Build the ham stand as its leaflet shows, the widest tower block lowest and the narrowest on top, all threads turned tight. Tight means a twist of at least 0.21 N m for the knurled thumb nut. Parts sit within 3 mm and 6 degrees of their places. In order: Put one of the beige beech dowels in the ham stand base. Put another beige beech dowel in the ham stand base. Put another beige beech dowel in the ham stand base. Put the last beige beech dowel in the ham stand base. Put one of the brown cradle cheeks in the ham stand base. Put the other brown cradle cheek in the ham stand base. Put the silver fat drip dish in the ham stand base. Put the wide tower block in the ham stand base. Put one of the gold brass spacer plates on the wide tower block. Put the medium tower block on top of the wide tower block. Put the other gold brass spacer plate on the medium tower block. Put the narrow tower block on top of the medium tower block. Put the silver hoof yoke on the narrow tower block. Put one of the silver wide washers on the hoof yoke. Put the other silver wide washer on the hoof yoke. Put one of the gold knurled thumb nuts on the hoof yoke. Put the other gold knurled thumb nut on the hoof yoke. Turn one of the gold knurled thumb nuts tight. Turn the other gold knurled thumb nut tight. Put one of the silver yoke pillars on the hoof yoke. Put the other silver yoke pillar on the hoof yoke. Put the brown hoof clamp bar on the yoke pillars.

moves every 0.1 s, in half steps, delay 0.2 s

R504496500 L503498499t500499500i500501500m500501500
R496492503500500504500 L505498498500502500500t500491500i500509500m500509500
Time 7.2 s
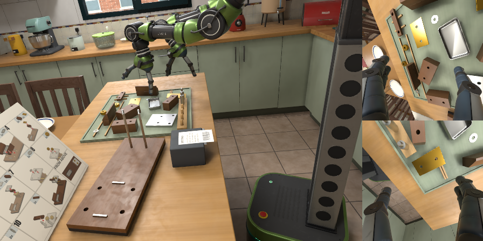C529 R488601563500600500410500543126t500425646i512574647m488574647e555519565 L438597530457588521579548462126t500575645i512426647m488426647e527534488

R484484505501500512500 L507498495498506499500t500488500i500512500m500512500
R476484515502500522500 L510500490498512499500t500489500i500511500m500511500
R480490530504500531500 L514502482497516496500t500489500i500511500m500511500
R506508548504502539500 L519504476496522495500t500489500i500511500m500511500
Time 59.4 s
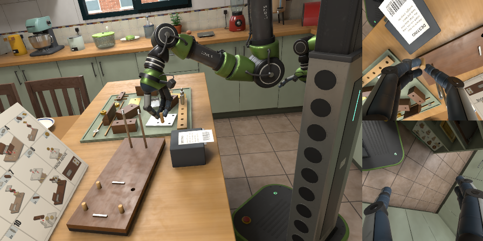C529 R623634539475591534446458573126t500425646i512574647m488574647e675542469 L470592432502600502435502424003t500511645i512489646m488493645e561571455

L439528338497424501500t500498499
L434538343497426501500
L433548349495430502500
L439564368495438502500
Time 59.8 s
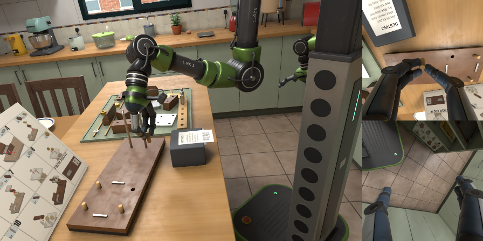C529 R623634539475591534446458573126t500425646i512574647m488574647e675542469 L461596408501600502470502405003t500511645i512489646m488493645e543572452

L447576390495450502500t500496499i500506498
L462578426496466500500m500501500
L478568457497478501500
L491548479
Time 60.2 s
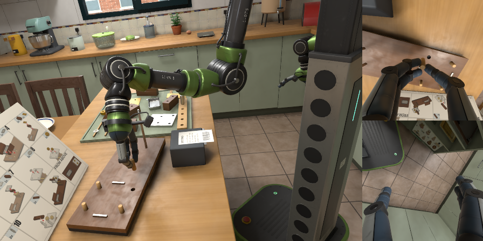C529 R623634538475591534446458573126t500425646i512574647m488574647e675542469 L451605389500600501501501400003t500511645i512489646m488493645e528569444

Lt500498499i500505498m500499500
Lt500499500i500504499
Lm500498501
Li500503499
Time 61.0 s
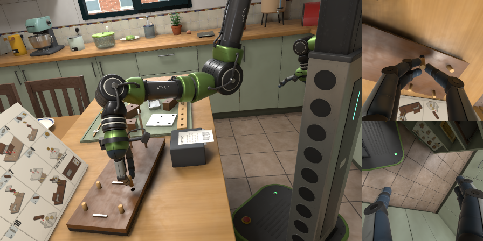C529 R623634538475591534446458573126t500425646i512574647m488574647e675542469 L449613385500600500508500400004t500512646i512489647m488492646e524568441

L503512506
L503518504t500496499i500504499m500502500
L501520503t500495498i500505498m500503499
L502524501t500495498i500506498
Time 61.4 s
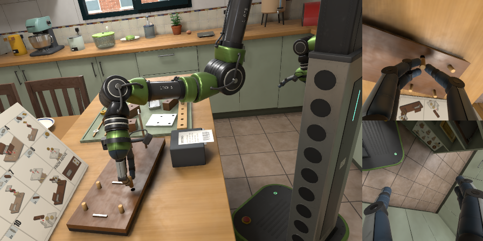C529 R623634538475591534446458573126t500425646i512574647m488574647e675542469 L449614385497600498507499400005t500512645i512488647m488491646e526569443

L502526501t500496499i500505498m500501499
L502526501t500498500
L502522501i500504499
Lm500499501
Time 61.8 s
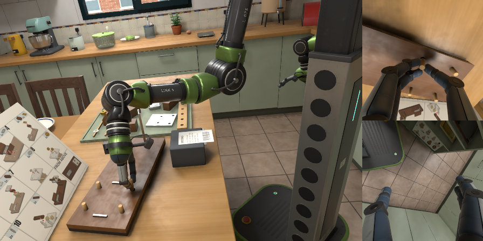C529 R623634538475591534446458573126t500425646i512574647m488574647e675542469 L449618385496600498507498400002t500510645i512488647m488493645e527569443

Li500502500m500498501
Lt500502501i500498501m500496502
Lt500503501m500497501
Li500498501
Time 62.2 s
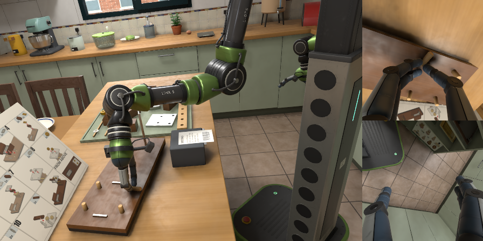C529 R623634538475591534446458573126t500425646i512574647m488574647e675542469 L449620385496600498507499400000t500509645i512491646m488492646e527569443

hold
hold
hold
hold
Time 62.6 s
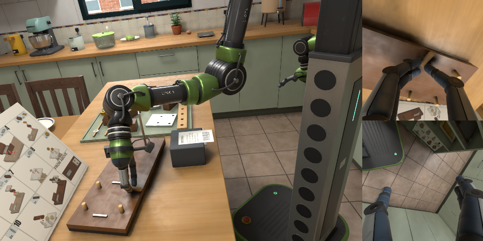C529 R623634538475591534446458573126t500425646i512574647m488574647e675542469 L449620385496600498507499400005t500512646i512489647m488490647e527569443

L501494503t500504500i500496500m500495500
L501488503t500509500i500491500m500490500
L502474501m500491500
L502464501
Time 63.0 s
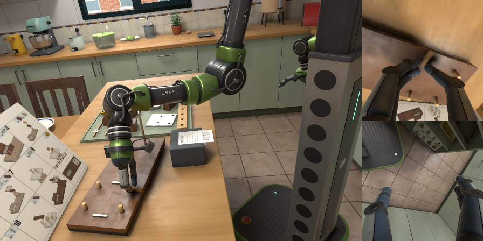C529 R623634538475591534446458573126t500425646i512574647m488574647e675542469 L449620385496600498507499400006t500512646i512489647m488489647e527569443

L502454501
L504452502
L502462501
hold
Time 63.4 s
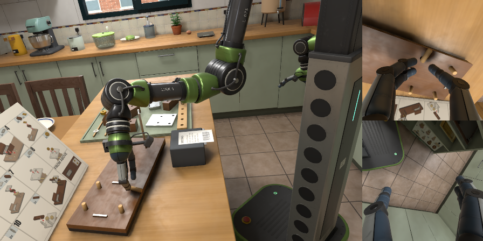C529 R623634538475591534446458573126t500425646i512574647m488574647e675542469 L449616385496600498507498400023t500520646i512481647m488480647e527569443

hold
hold
hold
B501499500
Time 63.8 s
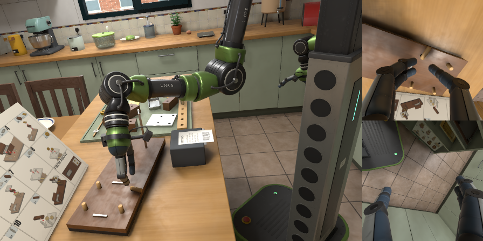C529 R623634538475591534446458573126t500425646i512574647m488574647e675542469 L449612385496600498507498400023t500521646i512480647m488480647e526569443

B507494499
B519485498
B531475497
B538469497
B537470496
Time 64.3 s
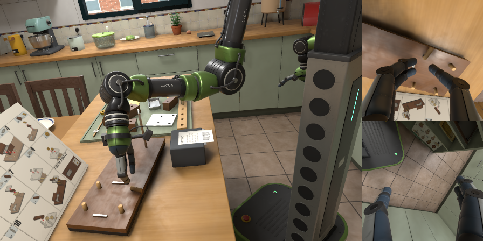C529 R623633540475591534446458572126t500425646i512574647m488574647e675542473 L449612387496600499507499400023t500521646i512480647m488480647e526569447

B530476497
B517486498
hold
hold
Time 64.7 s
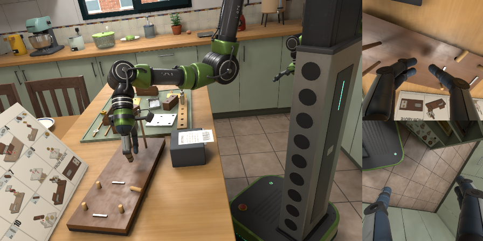C529 R623634561475591533447458574126t500425646i512574647m488574647e674542491 L448611410496600498506498400023t500521646i512480647m488480647e526569466

hold
hold
hold
hold
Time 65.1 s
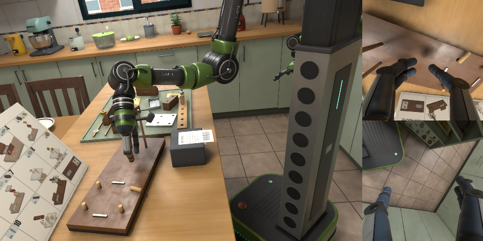C529 R624634562475591534447458573126t500425646i512574647m488574647e675542493 L449612411496600498506499400023t500521646i512480647m488480647e526569468

hold
hold
hold
hold
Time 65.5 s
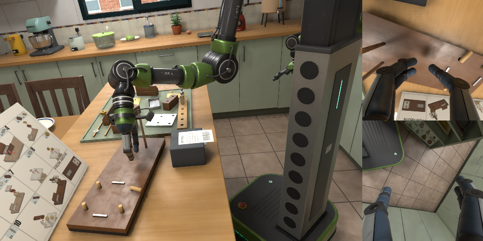C529 R623634563475591534447458573126t500425646i512574647m488574647e674542493 L448611412496600498506498400023t500521646i512480647m488480647e526569468

hold
hold
L502498501500498500500
L502498492501492498500t500509500i500491500m500492500
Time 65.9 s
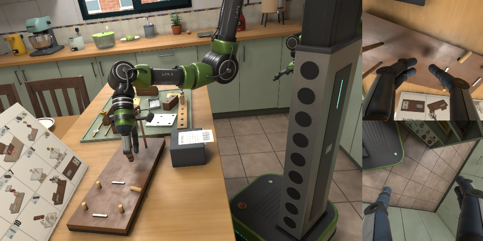C529 R623634562475591534447458573126t500425646i512574647m488574647e675542493 L448612411496600498506499400023t500521646i512480647m488480647e526569468

L501500478501482494500t500510500i500490500m500490500
L501500460505466487500
L499498443508452481500
L503496427511440479500
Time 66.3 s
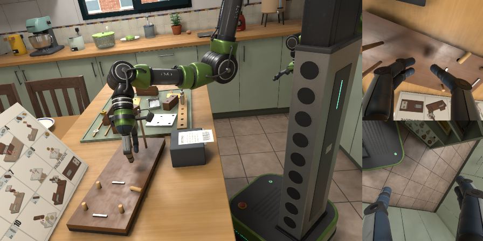C529 R623634563475591534447458573126t500425646i512574647m488574647e675542493 L448612410497600499509499400035t500527646i512475647m488475647e525568467

L507490415515430476500
L512486409518424475500
L517482407519422476500
L521484414519428481500
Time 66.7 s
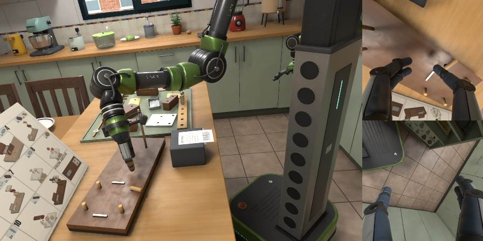C529 R623634563475591534447458573126t500425646i512574647m488574647e675542493 L448612402506600503531501405043t500531646i512471647m488470647e512563458

L522488424519436485500
L520500441516450488500
L517508459511462492500
L514510478507478495500
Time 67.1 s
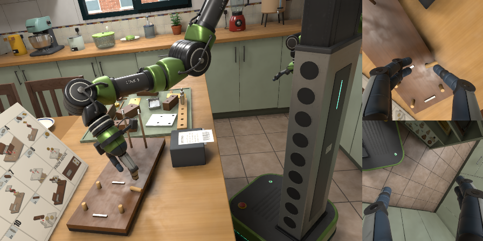C529 R623634562475591534447458573126t500425646i512574647m488574647e674542493 L451610387514597519569504428043t500531646i512471647m488470647e500550442

hold
hold
hold
hold
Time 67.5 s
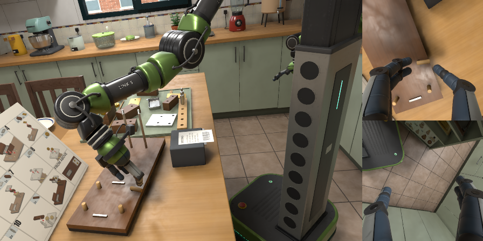C529 R623634562475591534447458573126t500425646i512574647m488574647e674542493 L453611382514596526580505440043t500531646i512471647m488470647e496542434

hold
L503516504499500502500
L505532507501500503500
L508544511
L509544514501500503500
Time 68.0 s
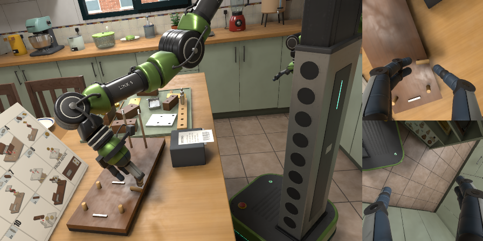C529 R623634562475591534447458573126t500425646i512574647m488574647e674542493 L453612382513596526580505440043t500531646i512471647m488470647e495541434

L509542514
L507538513
L504526509
hold
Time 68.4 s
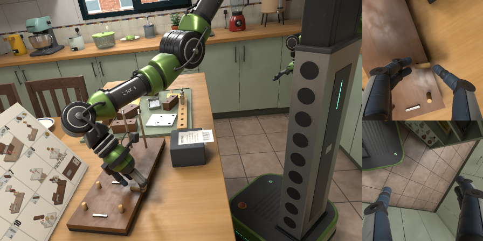C529 R623634562475591534447458573126t500425646i512574647m488574647e674542493 L454618383512596527580506440043t500531646i512471647m488470647e496542434

hold
L503508504
Lm500499501
hold
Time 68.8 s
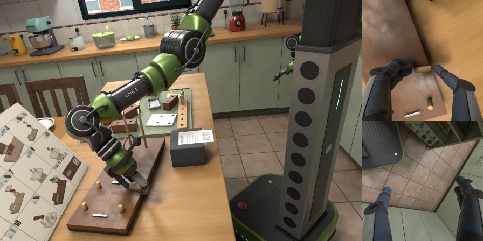C529 R624634563475591534447458573126t500425646i512574647m488574647e675542493 L454621384511596527580507440043t500531646i512471647m488471646e496542434

Lt500495500i500505500m500502502
Lt500494499i500506499m500503501
hold
Lt500494500i500506500m500504501
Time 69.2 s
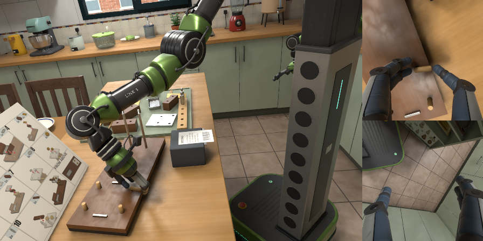C529 R624634563475591534447458573126t500425646i512574647m488574647e675542493 L454621384511596527580508440042t500530646i512471647m488471646e496542434

hold
Lt500496500i500504500
Lt500495500i500505500
Lt500500499i500505500m500499501
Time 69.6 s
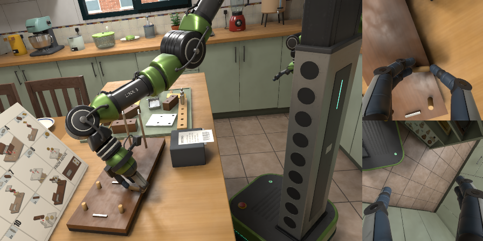C529 R624634563475591534447458573126t500425646i512574647m488574647e675542493 L454621384511596527580508440032t500524645i512477647m488472646e496542434

Lt500501500i500505500
Li500505500
Li500505500
Li500505500m500499501
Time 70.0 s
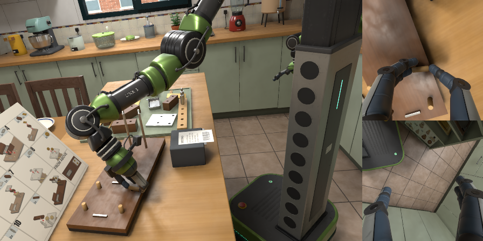C529 R624634563475591534447458573126t500425646i512574647m488574647e675542493 L454621384511596527580508440027t500522645i512483647m488471646e496542434

Li500505500
Li500506500
Li500506500
Li500506500
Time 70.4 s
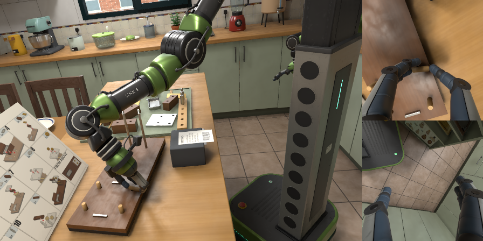C529 R624634563475591534447458573126t500425646i512574647m488574647e675542493 L454621384511596527580508440025t500523646i512489647m488471646e496542434

Lt500496499i500502499m500501501
Lt500493498i500503498m500504500
Lt500490497i500504497m500507500
hold
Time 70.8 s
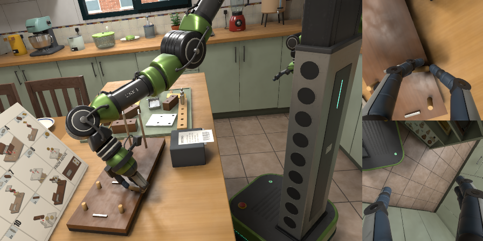C529 R624634563475591534447458573126t500425646i512574647m488574647e675542493 L454621384511596527580508440022t500522646i512494647m488471646e496542434

Lt500494498
hold
hold
L503500504
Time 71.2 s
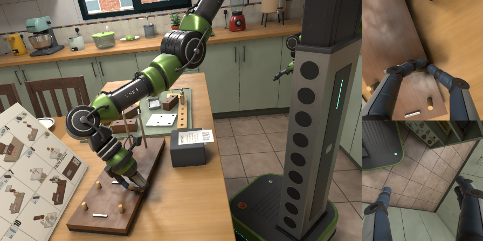C529 R624634563475591534447458573126t500425646i512574647m488574647e675542493 L454621384511596527580508440016t500518644i512498644m488471646e496542434

L503490504
L500478500498502499500
L498464499498504499500m500509499
L495434493496510503500t500497499m500509498
L496408495494516503500t500499500i500498501m500507498
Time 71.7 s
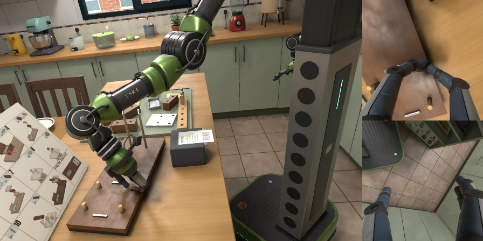C529 R623634562475591534447458573126t500425646i512574647m488574647e675542493 L454620384511596527580507440016t500518644i512498644m488470647e497543435

L504382509492532507500t500500501i500497502m500506499
L518368534492544507500t500498500i500498501m500506499
L540372569493558505500t500496499
L557384602495568502500t500494498i500501499m500506499
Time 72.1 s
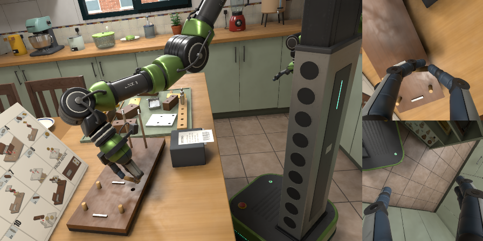C529 R623634562475591534447458573126t500425646i512574647m488574647e674542493 L453609383511597523575507434018t500520645i512497645m488471646e499547438

L564404631496576498500t500494498i500502499
L563420651498580495500t500494498i500502499m500508498
L549438664501582494500t500494498i500502499
L530450670502586492500m500509498
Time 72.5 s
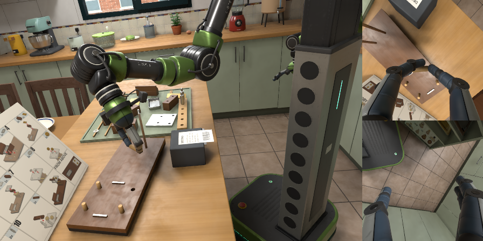C529 R623634562475591534447458573126t500425646i512574647m488574647e674542493 L459591395515598515550506414017t500519645i512497645m488471647e509559451

L505464675502586492500t500494498
L484474675503586490500
L466488670505582491500
L455500657505574491500
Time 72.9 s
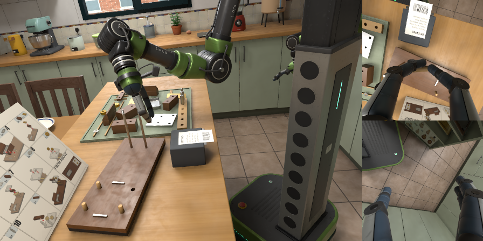C529 R623634563475591534447458573126t500425646i512574647m488574647e675542493 L465583416522597508515505401016t500519645i512499644m488471647e520567466

L455526628506558494500
L461552595505542496500
L474592558504526497500
L486624531
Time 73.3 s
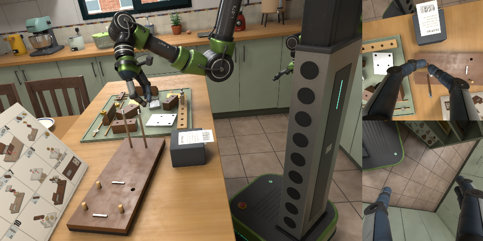C529 R623634563475591534447458573126t500425646i512574647m488574647e675542493 L461581441528596498473506404016t500519645i512499644m488471647e524569475

L496644516
L507648508
L510628507502500501500
L512600507
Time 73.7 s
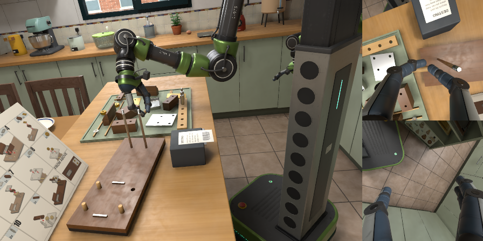C529 R623634563475591534447458573126t500425646i512574647m488574647e675542493 L457597450529595495460508409016t500519645i512499644m488471647e529570477

L509562505
L505532503502500501500
Lt500497500i500499501m500507498
Lt500499500i500497502m500505499
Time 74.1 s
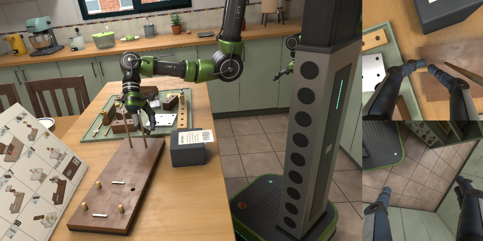C529 R623634563475591534447458573126t500425646i512574647m488574647e675542493 L458613451530595496460508409016t500519645i512499644m488471647e534571478

L502500501
hold
L502500501t500497499
L501508498
